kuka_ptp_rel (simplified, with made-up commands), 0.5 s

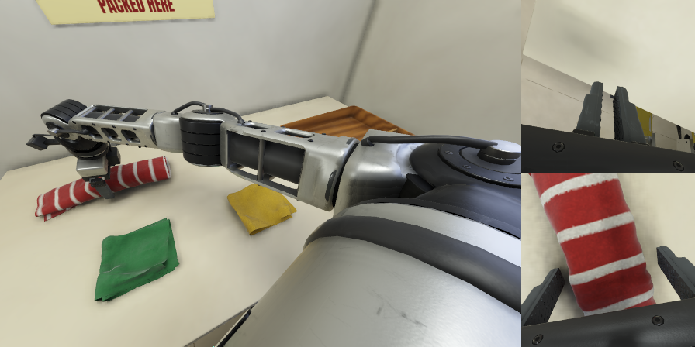R joints 80 -8 -72 31 -116 71 -33, 642 32 35, 31 15 -94, 91 -34 25, 102. L joints 114 79 -102 126 100 -97 46, 328 314 132, -1 0 -100, -3 -100 0, 14. Torso joints 326. Base. Head -43 46. Camera 99 -55 401, 51 -48 -72, -68 -73 0

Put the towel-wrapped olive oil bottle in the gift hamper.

R: PTP_REL {A1 0.04, A2 -0.67, A3 0.07, A4 -1.48, A5 0.14, A6 -0.40, A7 -0.77}
R: GRIP(95.2)
